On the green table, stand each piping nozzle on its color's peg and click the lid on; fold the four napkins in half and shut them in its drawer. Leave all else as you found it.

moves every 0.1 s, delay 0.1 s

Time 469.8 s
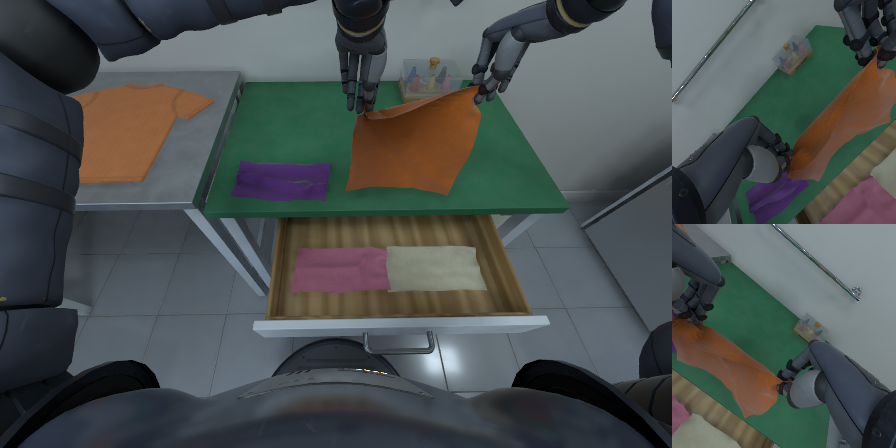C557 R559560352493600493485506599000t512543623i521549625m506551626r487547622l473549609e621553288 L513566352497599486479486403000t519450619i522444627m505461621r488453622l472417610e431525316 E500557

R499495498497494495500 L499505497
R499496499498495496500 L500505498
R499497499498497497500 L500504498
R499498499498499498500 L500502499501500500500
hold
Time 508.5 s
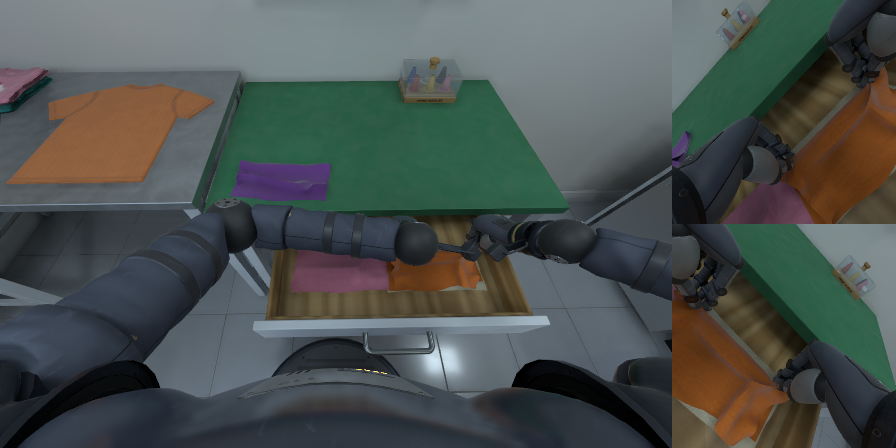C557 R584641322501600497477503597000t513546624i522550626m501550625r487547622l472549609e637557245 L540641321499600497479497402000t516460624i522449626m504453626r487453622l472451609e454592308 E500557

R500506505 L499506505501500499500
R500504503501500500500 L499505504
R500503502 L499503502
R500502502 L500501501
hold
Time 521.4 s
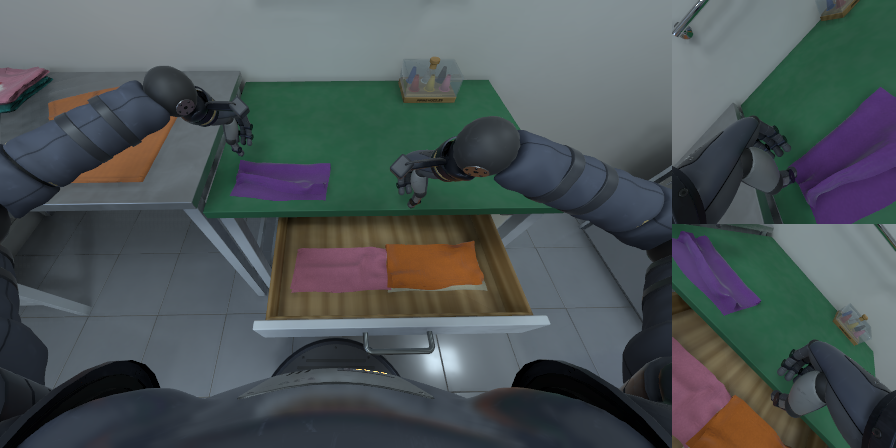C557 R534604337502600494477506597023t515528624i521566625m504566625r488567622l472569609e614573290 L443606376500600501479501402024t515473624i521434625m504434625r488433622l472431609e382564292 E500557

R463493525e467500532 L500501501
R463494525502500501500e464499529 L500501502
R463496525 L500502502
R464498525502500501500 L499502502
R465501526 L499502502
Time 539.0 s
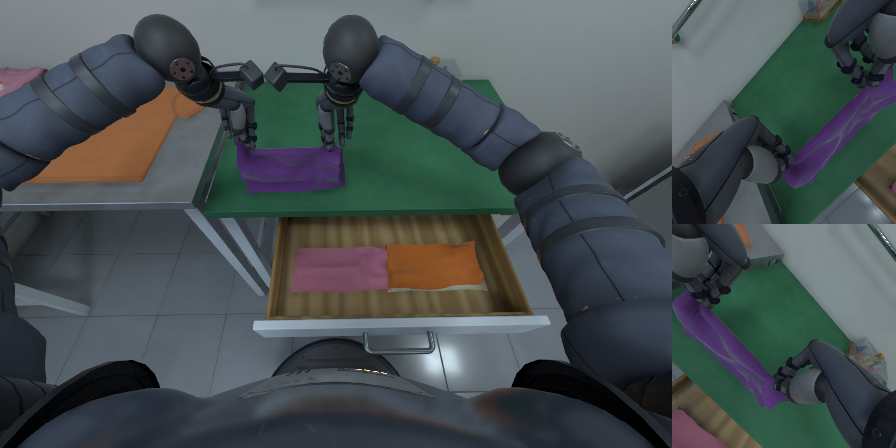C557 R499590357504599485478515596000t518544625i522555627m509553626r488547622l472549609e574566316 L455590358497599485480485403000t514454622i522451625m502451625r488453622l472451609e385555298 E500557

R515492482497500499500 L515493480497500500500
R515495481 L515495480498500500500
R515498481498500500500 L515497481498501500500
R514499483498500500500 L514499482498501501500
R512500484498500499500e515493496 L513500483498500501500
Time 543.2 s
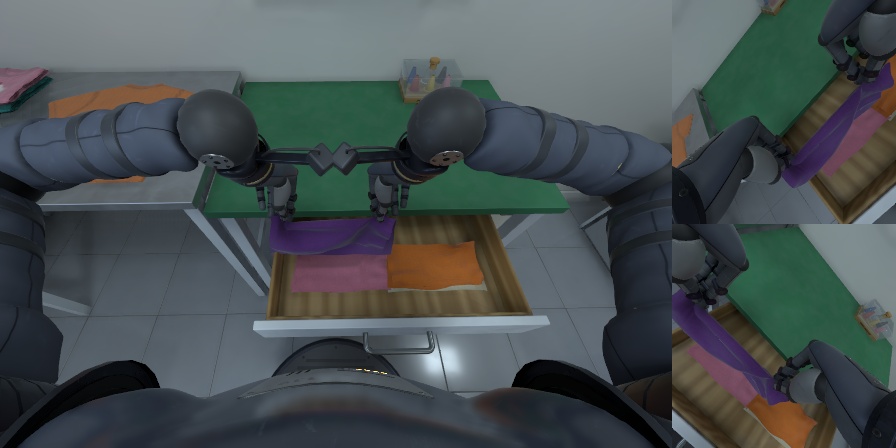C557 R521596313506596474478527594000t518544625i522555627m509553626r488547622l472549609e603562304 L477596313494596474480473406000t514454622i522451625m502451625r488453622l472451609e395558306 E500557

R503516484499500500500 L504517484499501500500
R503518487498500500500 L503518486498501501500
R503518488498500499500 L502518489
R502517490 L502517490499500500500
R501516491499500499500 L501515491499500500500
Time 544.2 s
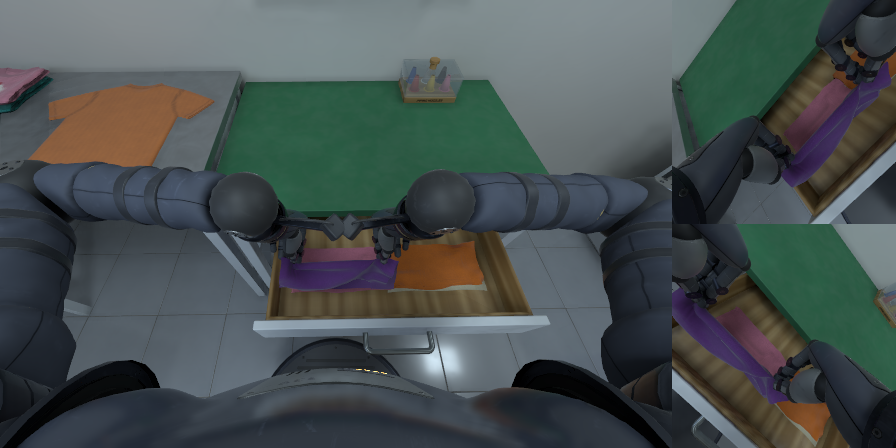C557 R523613302507595470479530593000t518544625i522555627m509553626r488547622l472549609e605573299 L479613302493595470480469407000t514454622i522451625m502451625r488453622l472451609e398569305 E500557

R500513500501500500500 L500513500
R500514502502500500500 L500513502501500499500
R500514504503500501500 L499514504502500499500e497504496
R501513506503500501500 L499513505504500499500
R501512508504500501500 L500512508505499499500
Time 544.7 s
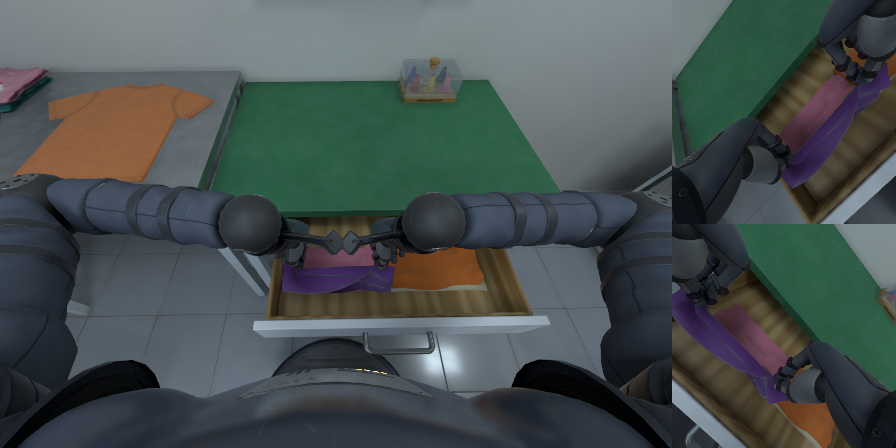C557 R523621303506596474478527594000t518544625i522555627m509553626r488547622l472549609e607577296 L480621303494596474479473406000t514454622i522451625m502451625r488453622l472451609e396572303 E500557

R500512509505500501500e503502496 L500512509505500499500
R500511510505500501500e503502496 L499512510505500499500
R500511511505500501500e503509493 L499511511505500499500
R500511511505500501500 L500511511505500499500
R500511511505500501500 L500511511505500499500
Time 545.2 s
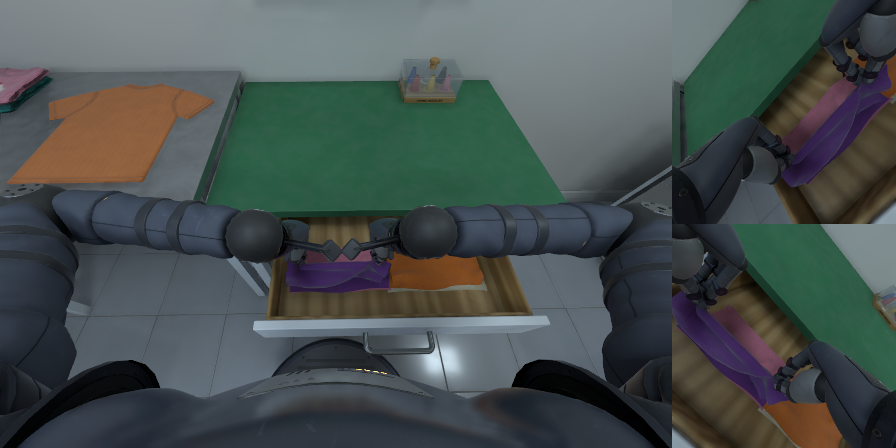C557 R523627308504598482478519596000t518544625i522555627m509553626r488547622l472549609e608579294 L480627308496598482479481404000t514454622i522451625m502451625r488453622l472451609e395575301 E500557

R500511511504500501500 L499511511504500499500
R500512511504500501500 L499511511504500499500
R500512510504500501500 L500512511504500499500
R501512510504500501500 L500512510504500499500
R500511511504500501500 L499511510504500500500
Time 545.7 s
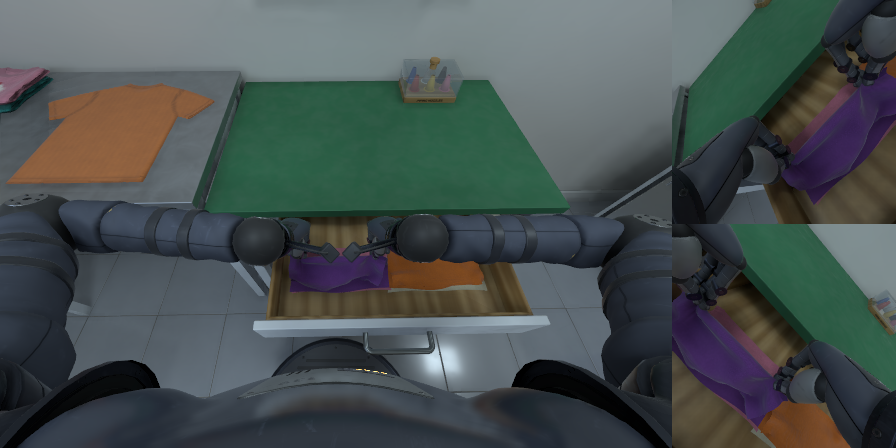C557 R523633315503599489478511597000t518544625i522555627m509553626r488547622l472549609e609582291 L480633314498599489479489403000t514454622i522451625m502451625r488453622l472451609e394578299 E500557

R500511510504500501500 L499511510504500499500
R500511509504500501500 L500511510504500499500
R501511509503500501500 L500510509503500499500
R500510508502500501500 L500510508502500500500
R500509507 L499510507e501500501
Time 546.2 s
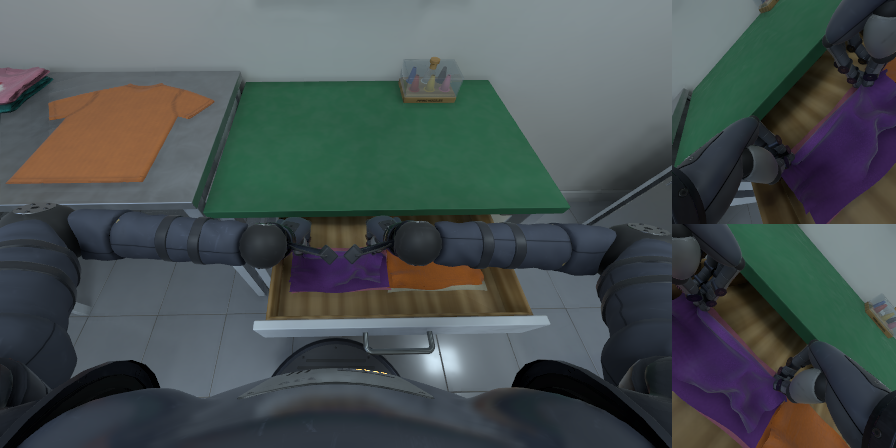C557 R523640320501600496477504597000t518543625i522555627m509553626r488547622l472549609e609585289 L479639320499600496479496402000t514454622i522451625m502451625r488453622l472451609e393581297 E500557

R500508506501500500500 L499508506501500500500
R500507505 L500506506
R500505504 L500506504
R500503503501500500500 L500504502501500500500
R500502502
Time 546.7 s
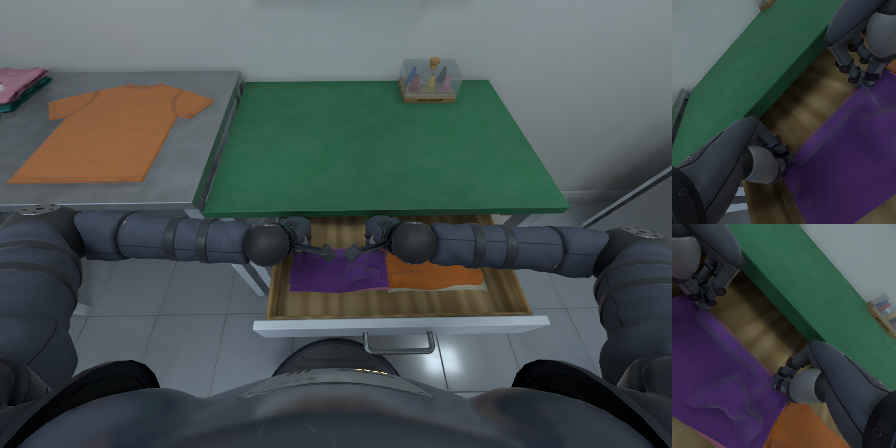C557 R523644324501600497477503597000t518543625i522555627m509553626r488547622l472549609e609586289 L479644324499600497479497402000t514454622i522451625m502451625r488453622l472451609e394581297 E500557

L500500500
hold
hold
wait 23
Rt503539477i496474488m496486493 Lt506470483i497522489m503512494r500499500
R500500499t500524487i497485493m496494495r499507500l499505500 Lt504484492i498510495m502504497r500495500l499494501
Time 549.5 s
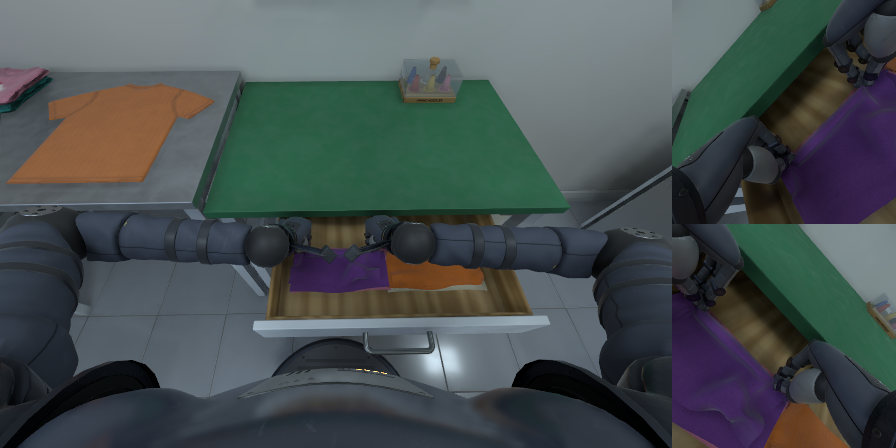C557 R523644324501600498477502597000t518543625i522555627m508553626r488547622l472549609e609587288 L479644324499600498479498402000t514454622i522451625m502451625r488453622l472451609e394582297 E500557

Rt498498498i499503498m498508499r499518502l499514501 Lt501507501i500493500m501489500r500486500l499484501
Rt498482500i499509498m501516500r499519500l500520500 Lt499520503i500485501m499485500r500484500l500481501
Rt499478501i501513499m501516500r501513500 Lt500522503i500484500m500486499r500489500l501488499
Ri500512499m500510500r501506499l501508499 Li499487500m500489500r500491500l501494499
Rt500493500i500505500m500503500l501503499 Lt500505500i499495499m500495500r500494500l501497499
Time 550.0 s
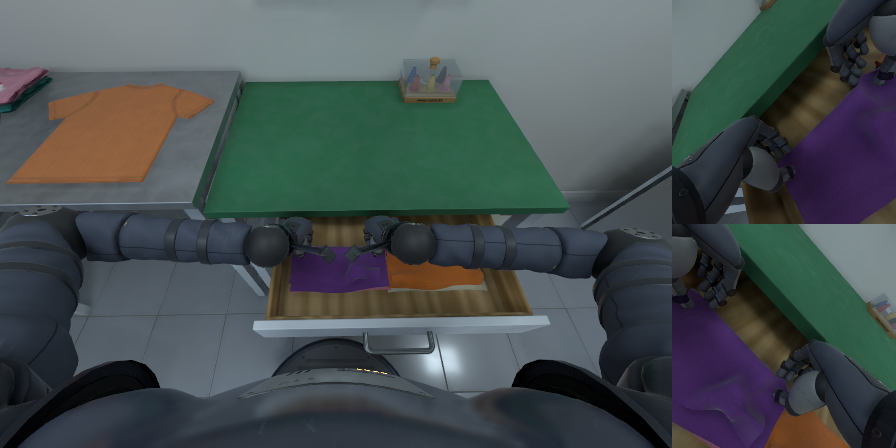C557 R523644324501600498477502597027t515526624i521568625m504568625r487567622l472569609e609587288 L479644324499600498479498402025t515474625i521433626m504434625r488436622l472432610e394582297 E500557

Rt500499500 Lm500498500
Rt500501500l500501500 Lt500499500
hold
Rt500501500
hold
L500501499
R500501499
hold
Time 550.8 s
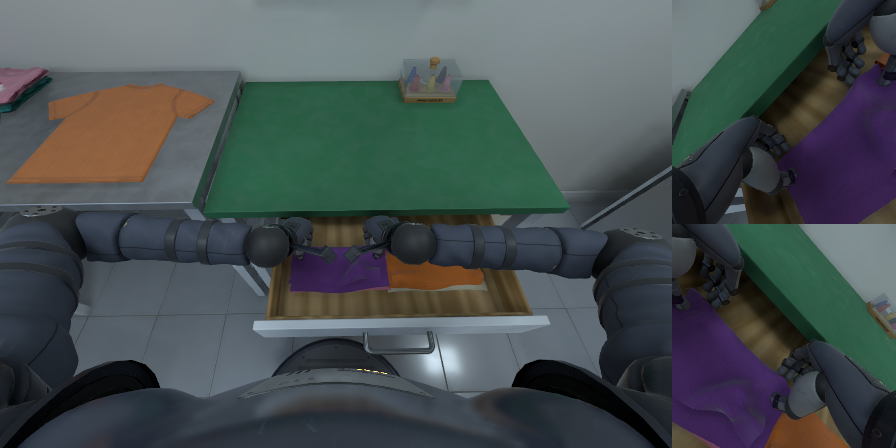C557 R523644324501600498477502597028t515526624i521568625m504568625r488568622l472571609e609587288 L479645324499600498479498402027t515474624i521432625m504432625r488432622l473430609e394582297 E500557

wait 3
L500501499
R500501499
hold
R500500500
hold
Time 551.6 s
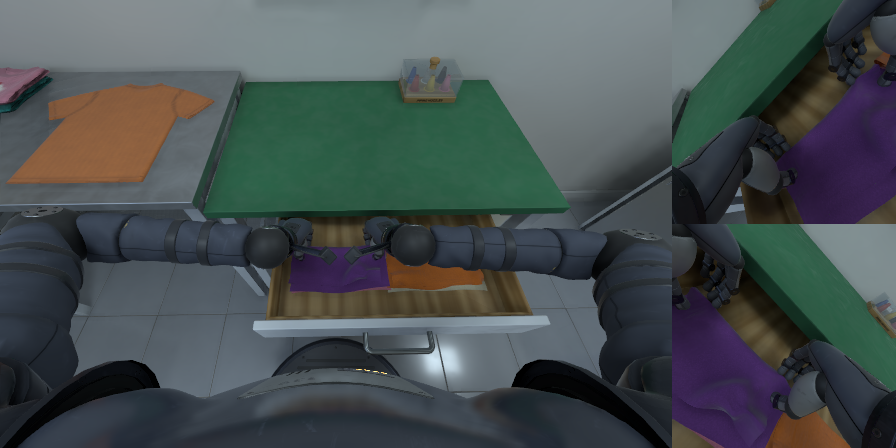C557 R523645324501600498477502597028t515526624i521568625m504568625r488568622l472571609e609587288 L479645323499600498479498402027t515474624i521432625m504432625r488432622l473430609e394582297 E500557

hold
R500497499 L500497499
R500494498 L500494499
R500491498 L500491498
R500489497499500500500 L500489497499500500500
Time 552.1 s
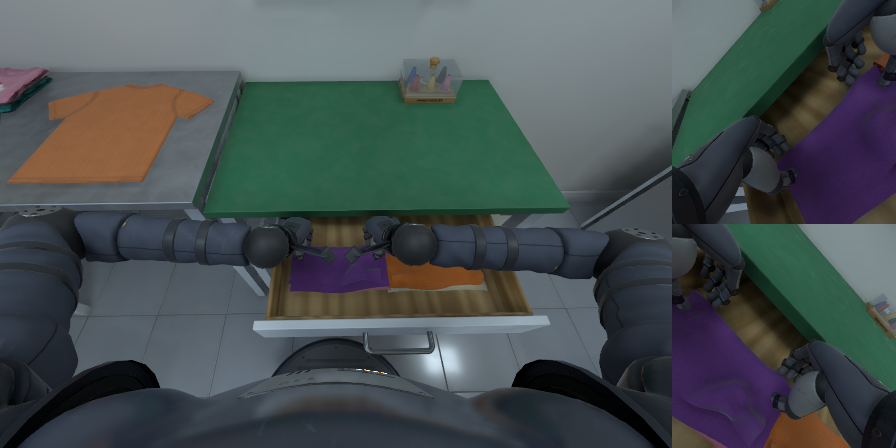C557 R523643323501600498477502597028t515526624i521568625m504568625r488568622l472571609e609586288 L479643323499600498479498402027t515474624i521432625m504432625r488432622l473430609e394581297 E500557

R500485496e501491505 L500486497
R500483496499500500500 L500483496498500500500
R500483497498500500500 L500483496
R500483497497500499500 L500483497498500501500
R500485497 L500485498
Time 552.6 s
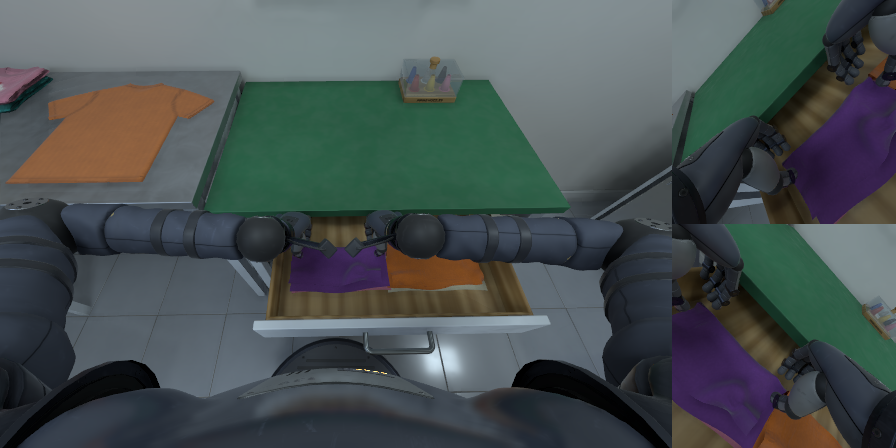C557 R523635321501600496477504597027t515526624i521568625m504568625r488568622l472571609e610583290 L479635321499600496479496402027t515474624i521432625m504432625r488432622l473430609e393578298 E500557

R500488498499500500500 L500488498498500500500e501491504
R500492499499500500500 L500491499
R500494499499500500500 L500494499
hold
hold
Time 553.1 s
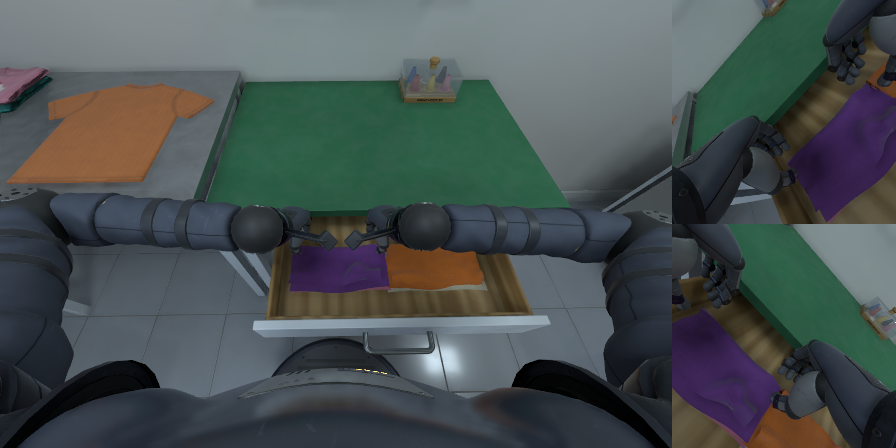C557 R523629320501600493477507597027t515526624i521568625m504568625r488568622l472571609e609580292 L479629320499600494479493403027t515474624i521432625m504432625r488432622l473430609e393575300 E500557

hold
R500502501 L500503500
R500506502501500500500 L500506501
R499509502502500500500 L500509502502500500500
R499512502502500500500 L500511503
R500515503502500501500 L500514503502500499500
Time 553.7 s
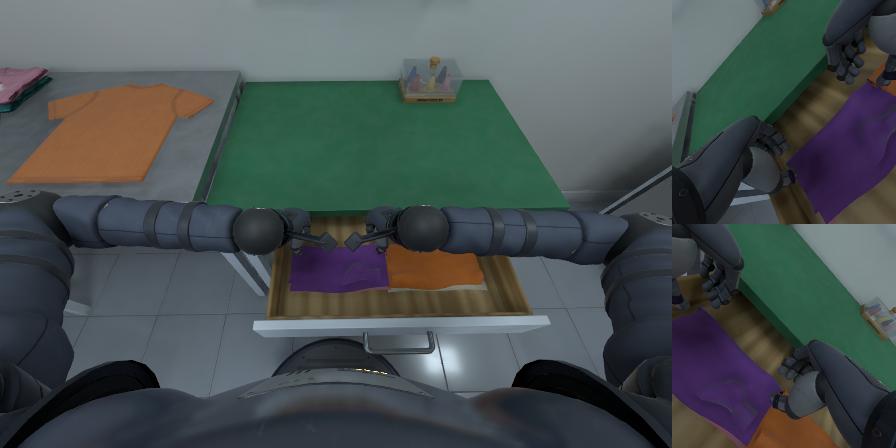C557 R523632321501600495477505597027t515526624i521568625m504568625r488568622l472571609e609582291 L479632321499600495479495402027t515474624i521432625m504432625r488432622l473430609e393577299 E500557

R500516504503500501500 L500516503503500499500
R499515503503500501500 L500515503503500499500
R499514503503500501500 L500514503503500499500
R500513502e499503498 L499513502e501504498
R500511501 L500511501
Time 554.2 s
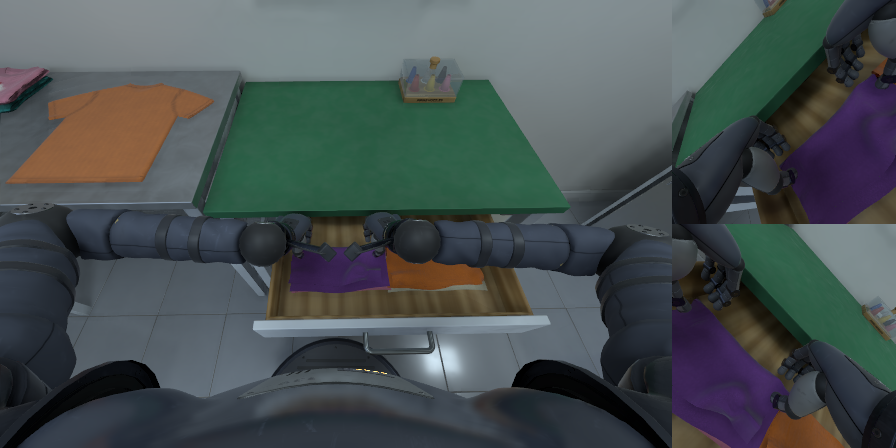C557 R523640323500600499477501597027t515526624i521568625m504568625r488568622l472571609e609586289 L479640323500600499479500402027t515474624i521432625m504432625r488432622l473430609e393581297 E500557

R500510501 L500510501
R500511500 L500511500
R500511500 L500511500
R500510500 L500510500
R500507498 L500507498
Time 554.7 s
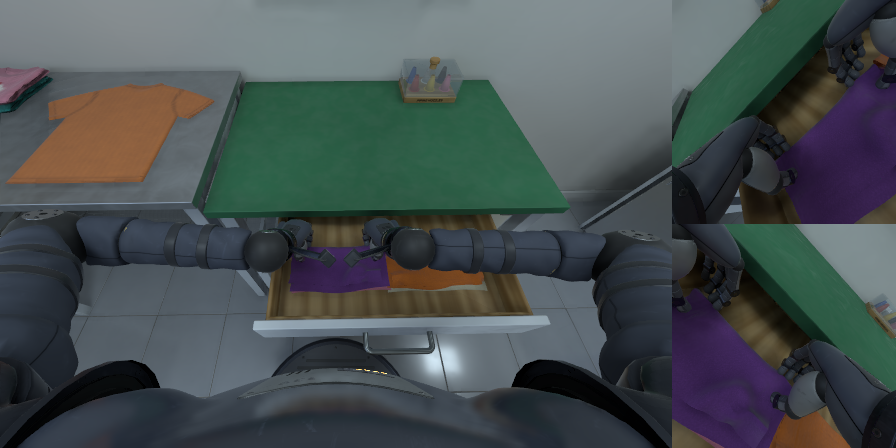C557 R523646323500600500477500597027t515526624i521568625m504568625r488568622l472571609e609588288 L479646323500600500479500402027t515474624i521432625m504432625r488432622l473430609e394583296 E500557

R500505495 L500505495
R500503493 L500503494
R501501493 L500500494
R501500493 L500499493
R501500494 L500500493
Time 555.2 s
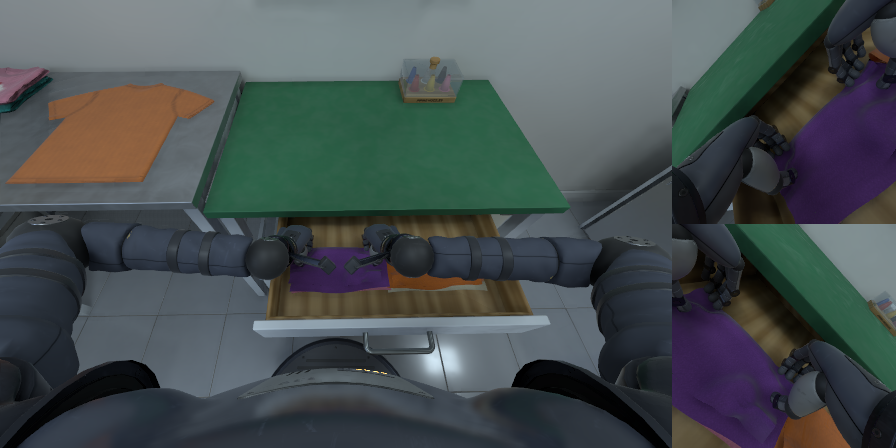C557 R523649321500600500477500597027t515526624i521568625m504568625r488568622l472571609e609589286 L479648321500600500479500402027t515474624i521432625m504432625r488432622l473430609e394585295 E500557

R501500494 L500500493
R501500493 L500500493
R500500493 L501500493
R500500493 L501500494e502499502
R500500494 L500500494
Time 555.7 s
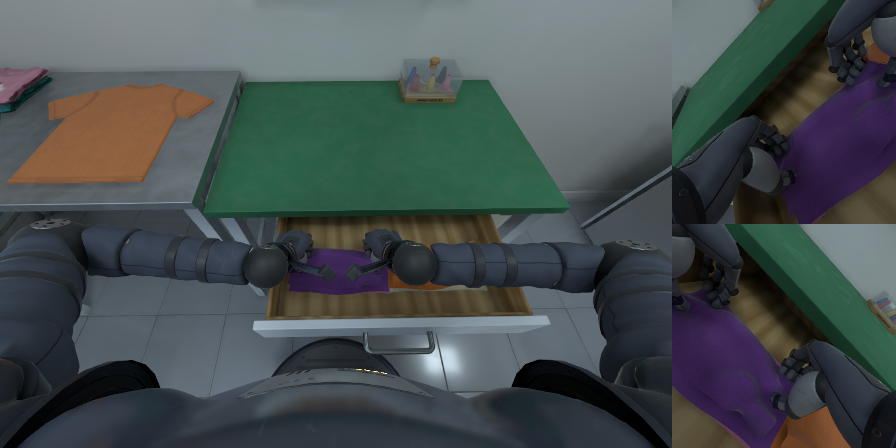C557 R523649317500600500477500597027t515526624i521568625m504568625r488568622l472571609e609590285 L479648317500600500479500402027t515474624i521432625m504432625r488432622l473430609e394586294 E500557

R501500495 L500500495
hold
hold
L500500500
hold
hold
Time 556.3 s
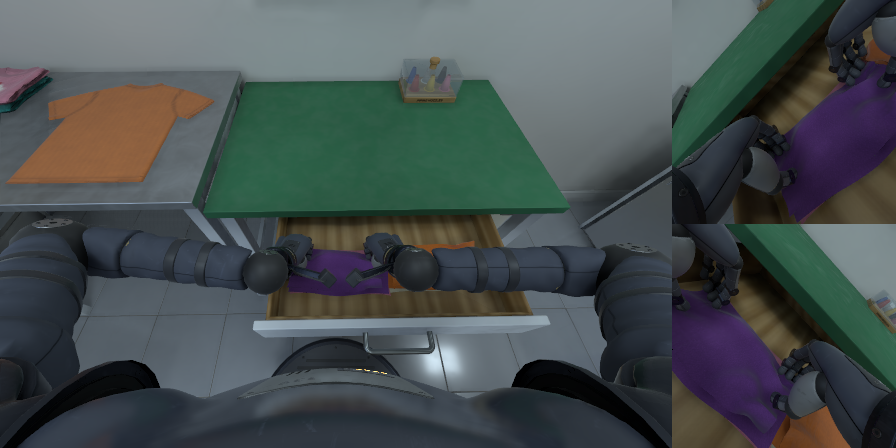C557 R523649315500600500477500597027t515526624i521568625m504568625r488568622l472571609e610591284 L479649315500600500479500402027t515474624i521432625m504432625r488432622l473430609e394586294 E500557

R500498500 L500498500
R500495500 L500495500
R500492501 L500492501
R499490501e499494506 L500491501
R499488502 L500489502
R500486502 L499486503
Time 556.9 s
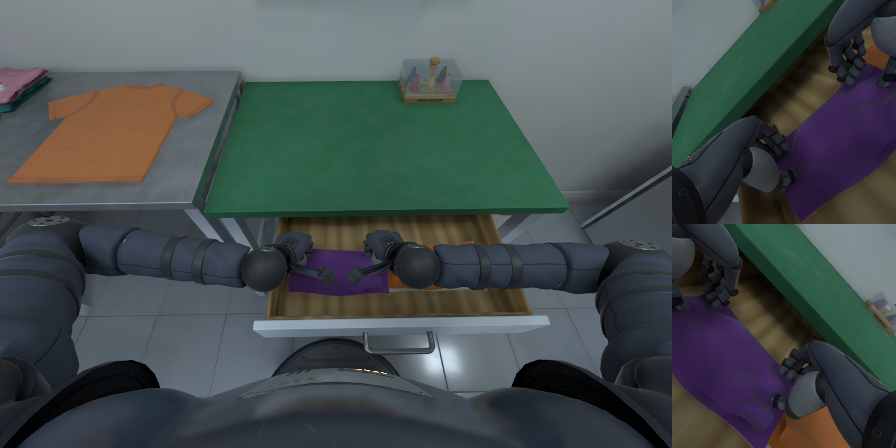C557 R523645316500600500477500597027t515526624i521568625m504568625r488568622l472571609e610589285 L479646315500600500479500402027t515474624i521432625m504432625r488432622l473430609e393585295 E500557

R500484504499500499500 L499484503499500501500
R500483504498500499500 L500483504498500501500
R500482505498500500500 L501482506498500500500
R500482505498500500500 L500482506498500500500e500487506
R500482505498500499500 L500482505498500501500e500486507
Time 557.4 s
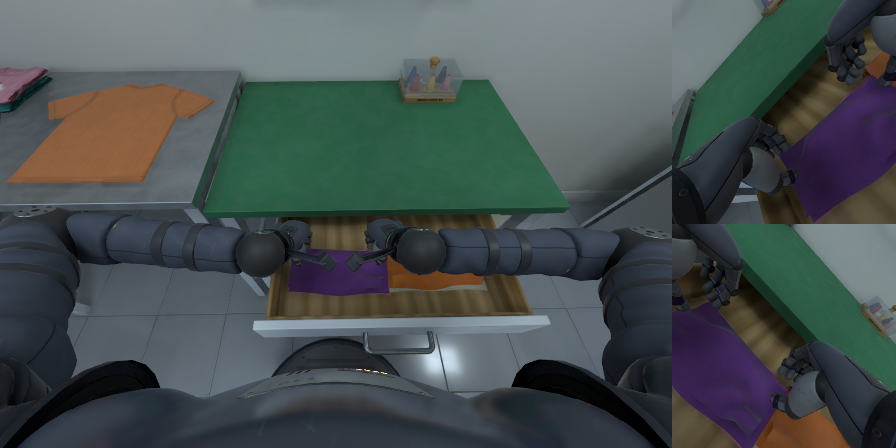C557 R523636318500600498477502597027t515526624i521568625m504568625r488568622l472571609e610584289 L479636318500600497479497402027t515474624i521432625m504432625r488432622l473430609e393579297 E500557

R499483505498500499500 L500483505498500501500e501488506
R499484505498500500500 L500485504498500500500
R500486504 L500486504
R501489503499500499500 L500488503499500500500
R500491503 L500491503
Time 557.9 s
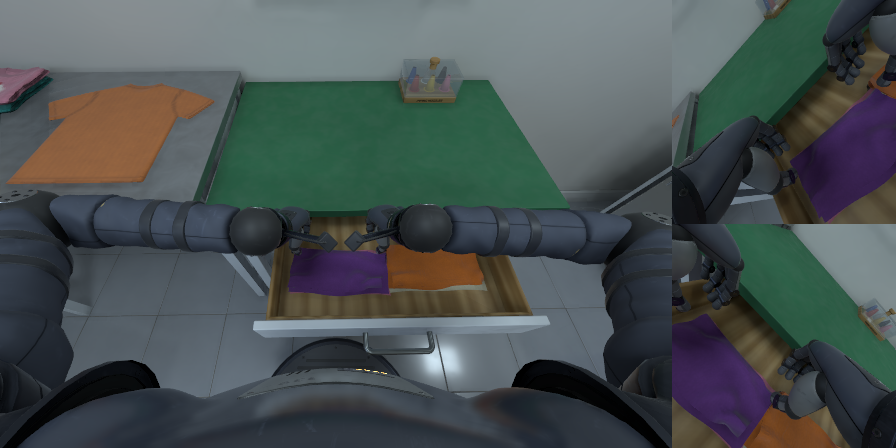C557 R523627320501600494477506597027t515526624i521568625m504568625r488568622l472571609e609580292 L479627320499600494479494402027t515474624i521432625m504432625r488432622l473430609e393574300 E500557

R500493503499500500500 L500493502499500501500
R500495502 L500495501
hold
hold
hold
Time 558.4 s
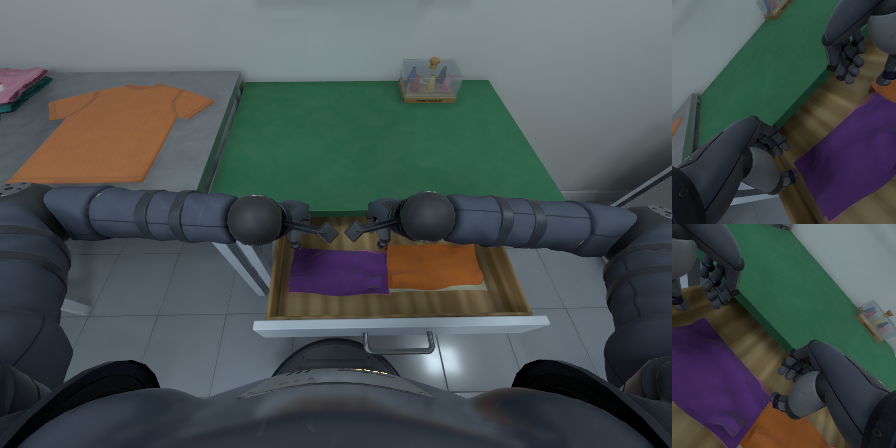C557 R523625321501600493477507597027t515526624i521568625m504568625r488568622l472571609e609579293 L479625321498600493479493402027t515474624i521432625m504432625r488432622l473430609e393573300 E500557

R500501497499500500500 L498498501
R500502494 L495495501
R500503491498500499500 L493491500499500500500
R499505488497500499500 L491489500
R499507485496500499500e498502501 L489486500499500500500
R500508483496500499500e498501501 L486483500498500500500
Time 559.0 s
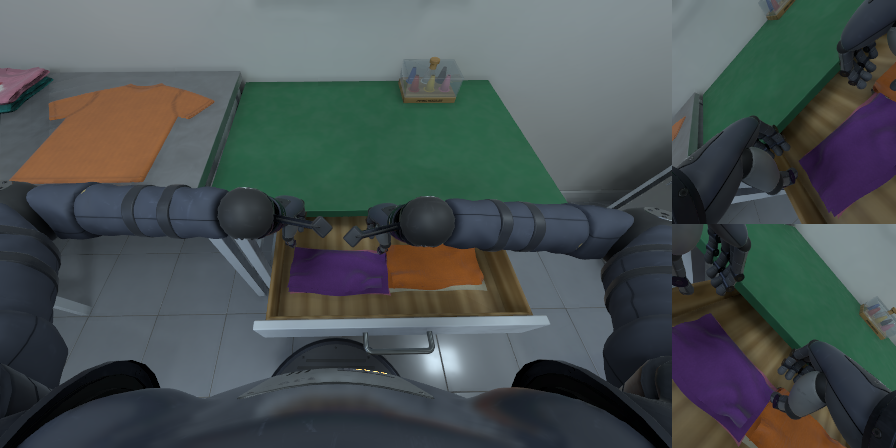C557 R523626317502599490477510597027t515526624i521568625m504568625r488568622l472571609e609580293 L476621321498600492479492403027t515474624i521432625m504432625r488432622l473430609e390570299 E500557

R499508481496500499500e498505500 L484481500
R499510480495500499500 L483481500498500501500
R499512481495500499500 L483480500
R499513483495500499500 L483480501498500500500
R499513485496500499500 L484482501498500500500e488483488
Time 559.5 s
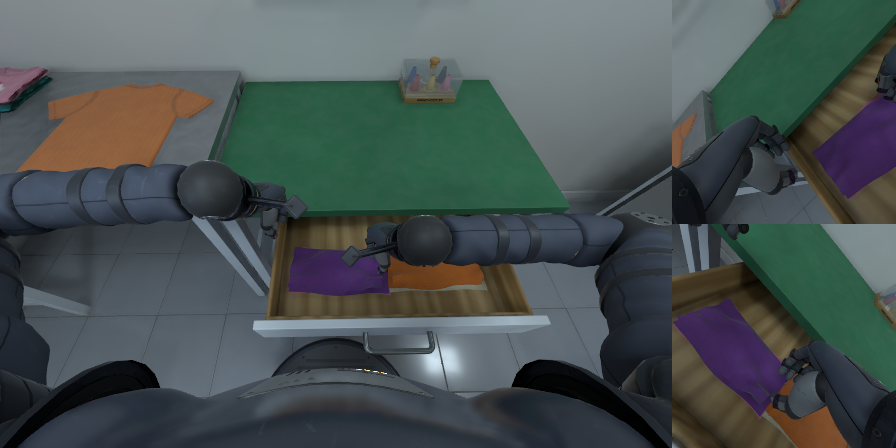C557 R523632306504598481478520596027t515526624i521568625m504568625r488568622l472571609e607584292 L467610321498599489479489403027t515474624i521432625m504432625r488432622l473430609e381561292 E500557

R500512488496500499500 L486484501
R500510491497500499500 L488487500499500501500
R500508493498500499500 L490489500498500501500
R500507495 L492490501
R500508497499500500500 L493491501499500500500
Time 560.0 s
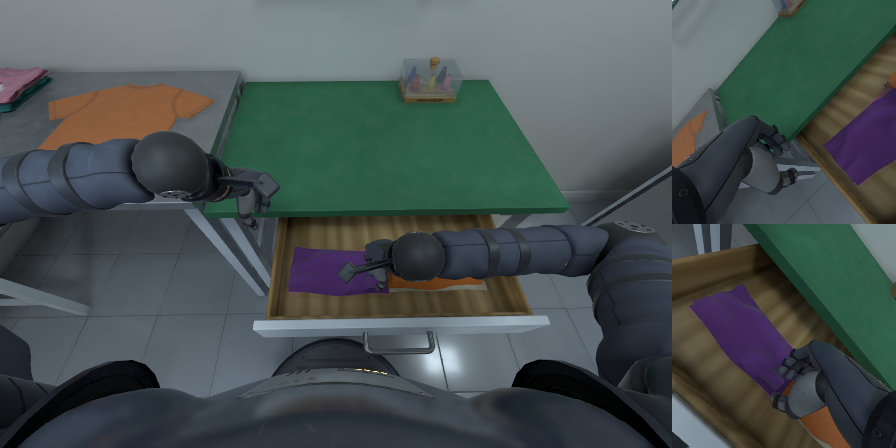C557 R522638300506597475478525594027t515526624i521568625m504568625r488568622l472571609e606587290 L460602321497599486479486403027t515474624i521432625m504432625r488432622l473430609e376556287 E500557

R499508499 L493492501
R500508501 L493492501499500500500
R500508502 L493493501
R500508503 L494494501499500500500
R500507504 L496494501
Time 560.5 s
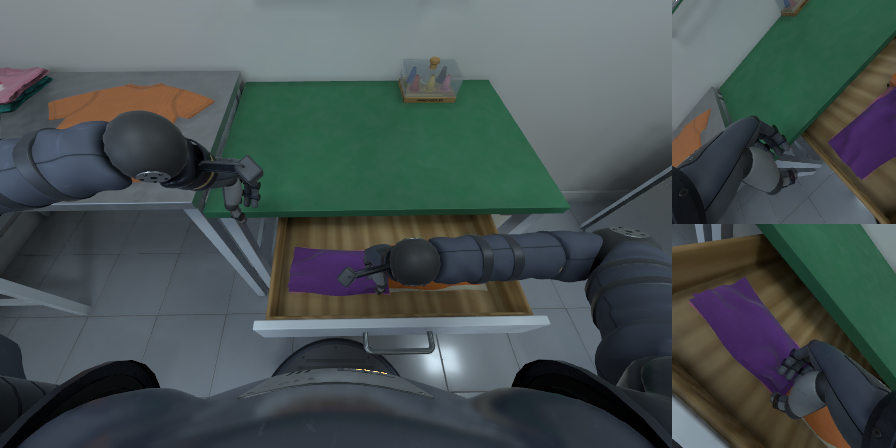C557 R522642300506597475478526594027t515526624i521568625m504568625r488568622l472571609e606589289 L456598322497599485479485403027t515474624i521432625m504432625r488432622l473430609e374554284 E500557

R500506504 L496495500499500501500
R500506504 L496496500499500501500
R500505504 L497497500499500500500
R500505502 L498498500
R500504501 L499498500
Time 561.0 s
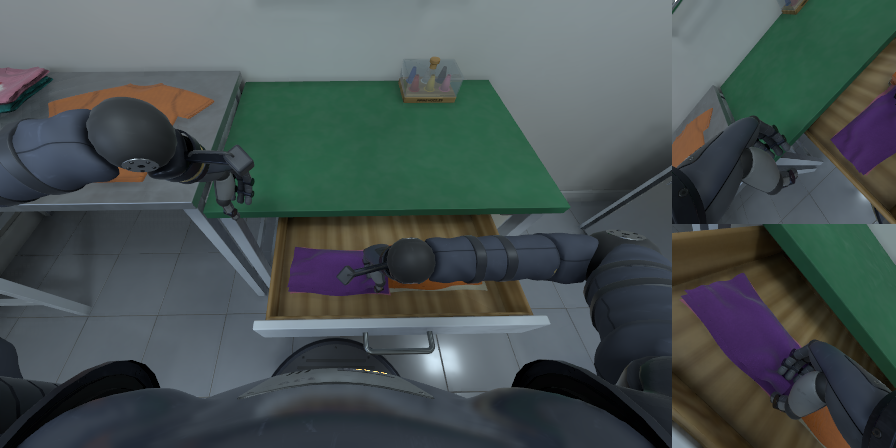C557 R522645302506597475478526594027t515526624i521568625m504568625r488568622l472571609e606589289 L454596322496598483479483404027t515474624i521432625m504432625r488432622l473430609e373553283 E500557

R500502501
hold
R500500500
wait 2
R500497500501500500500
R499494500503500501500
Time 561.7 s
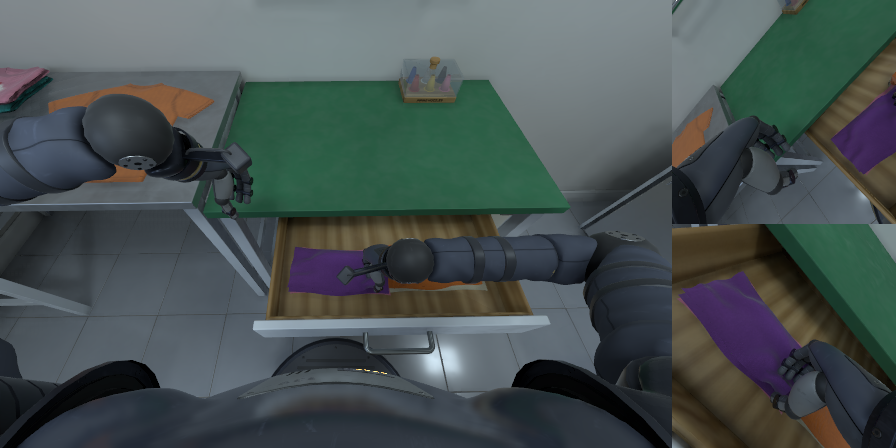C557 R522646303506597475478526594027t515526624i521568625m504568625r488568622l472571609e606590289 L454595322496598483479483404027t515474624i521432625m504432625r488432622l473430609e373553283 E500557

R498490501504500501500
R498488501505500501500e499495504
R493489502507500502500
R489492502510500502500 L499500500
R486496501511500502500
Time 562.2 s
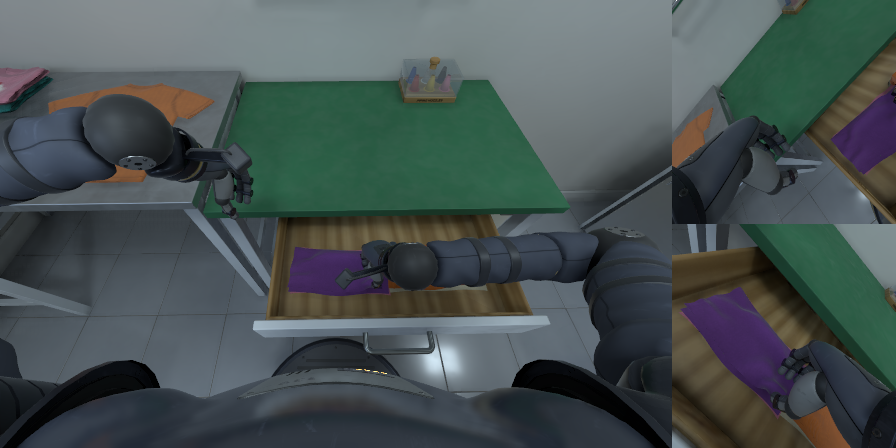C557 R520641304503599485478515596027t515526624i521568625m504568625r488568622l472571609e606589290 L454595322496598483479483404027t515474624i521432625m504432625r488432622l473430609e373553283 E500557

R484499502511500503500
R484503503511500503500
R485506502511500502500
R488509501509500502500
R492513501507500502500
